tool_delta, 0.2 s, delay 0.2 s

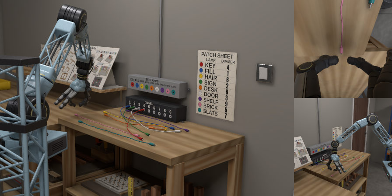R -416 508 2372, -21 97 13, -76 -8 -65, 23, tips 0 -24 158, 30 125 157, 0 22 160, -30 125 157. Base. Camera 573, 0 19 98, 100 -1 0

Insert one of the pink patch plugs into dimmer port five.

R502499510500500500499t500500500i500500500m500500500r500500500 B500500500
